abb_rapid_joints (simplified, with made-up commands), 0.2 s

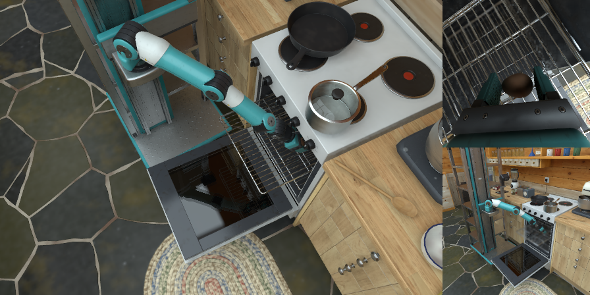R joints -35 99 34 -18 9 161, 756 362 592, 30 58 -76, 89 -46 0, 61. Torso joints 609. Camera 1196 -268 1989, -39 20 -90, 51 86 -3
MoveAbsJ [-34.6,99.0,34.4,-18.2,8.8,160.8], v10, fine, tool0;
g_MoveTo 61.0;
Set_torso [609.5];

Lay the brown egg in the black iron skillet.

MoveAbsJ [-34.6,99.0,34.6,-18.2,8.7,160.8], v10, fine, tool0;
g_MoveTo 58.0;
